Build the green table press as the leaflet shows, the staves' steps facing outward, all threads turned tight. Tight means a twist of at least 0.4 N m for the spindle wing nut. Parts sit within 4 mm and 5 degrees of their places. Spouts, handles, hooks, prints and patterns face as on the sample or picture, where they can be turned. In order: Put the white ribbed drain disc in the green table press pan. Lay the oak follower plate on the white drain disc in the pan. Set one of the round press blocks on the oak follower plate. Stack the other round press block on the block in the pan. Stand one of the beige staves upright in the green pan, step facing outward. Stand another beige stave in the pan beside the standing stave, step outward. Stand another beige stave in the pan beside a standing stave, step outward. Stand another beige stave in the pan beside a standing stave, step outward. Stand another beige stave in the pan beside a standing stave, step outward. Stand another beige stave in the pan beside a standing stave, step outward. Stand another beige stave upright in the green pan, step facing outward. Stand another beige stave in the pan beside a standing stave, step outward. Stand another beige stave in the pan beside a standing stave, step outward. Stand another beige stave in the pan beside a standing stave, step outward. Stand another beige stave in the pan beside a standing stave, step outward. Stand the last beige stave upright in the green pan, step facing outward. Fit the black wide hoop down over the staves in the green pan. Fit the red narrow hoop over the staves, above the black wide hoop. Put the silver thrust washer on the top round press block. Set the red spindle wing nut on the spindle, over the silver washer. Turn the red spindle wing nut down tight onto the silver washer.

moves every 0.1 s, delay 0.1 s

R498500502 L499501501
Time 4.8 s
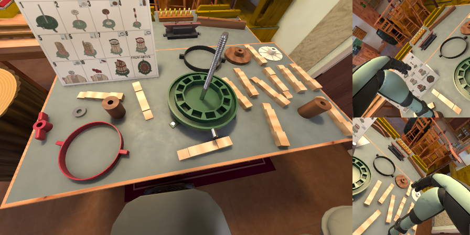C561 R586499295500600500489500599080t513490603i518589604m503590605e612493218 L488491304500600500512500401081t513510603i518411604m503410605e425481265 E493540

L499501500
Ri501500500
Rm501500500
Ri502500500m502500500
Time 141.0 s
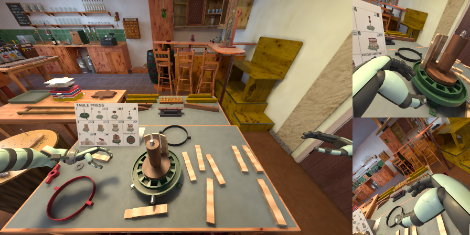C537 R605571311408518534536515592050t513508605i520571605m506571605e614607225 L418621325580548465461498408042t513488604i520433605m506433605e376549276 E500532

R502528516488510490500
R502528516488510489500
R502527515488509489500
R502527515488509490500e503495494
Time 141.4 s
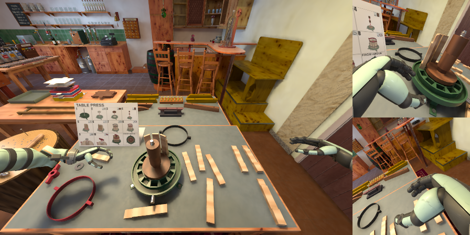C538 R606583317418539541553524582050t513508605i520571605m506571605e616605224 L419621325580548465461498408042t513488604i520433605m506433605e376549276 E500532

R502527516488510490500e503496497
R502527517488510490500e505494498
R501528517488510490500e506493500
R501528516488510490500e506492502
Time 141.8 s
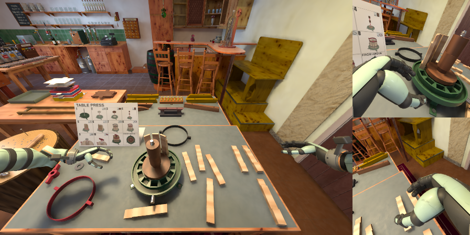C538 R607596324432559543568529568050t513508605i520571605m506571605e618603227 L419621325580548465461498408042t513488604i520433605m506433605e376549276 E500532

R501527516488509490500e506493505
R501528516487509490500e505493509
R502528517488510490500
R502528517488510490500
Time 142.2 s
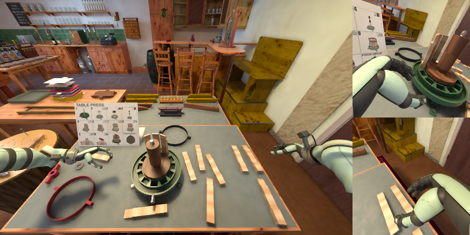C538 R608608330448576539581529551050t513508605i520571605m506571605e620600235 L418621325580548465461498408042t513488604i520433605m506433605e376549276 E500532

R501528517488509490500
R501528517488509490500
R501529517488510490500
R501529518488510490500
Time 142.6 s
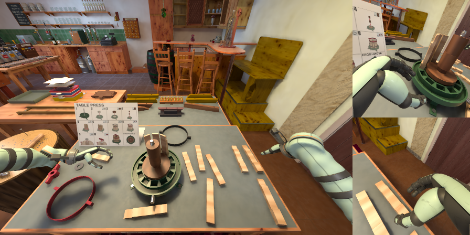C538 R609621337466589530591523534050t513508605i520571605m506571605e620598247 L419621325580548465461498408042t513488604i520433605m506433605e376549276 E500532

R502529518488509490500
R502529517488509490500 L499502502
R502530517488510490500
R502529518488509490500
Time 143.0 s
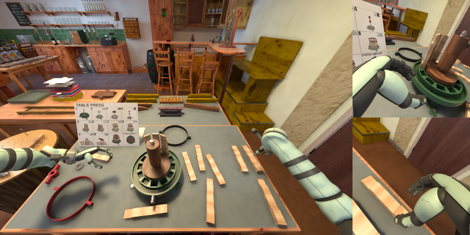C538 R610633343484597516598513516050t513508605i520571605m506571605e613600262 L418621325580548465461498408042t513488604i520433605m506433605e376549276 E500532

R501526516490508491500
R501522514492507493500
R501517511494505495500
R501512508496503496500
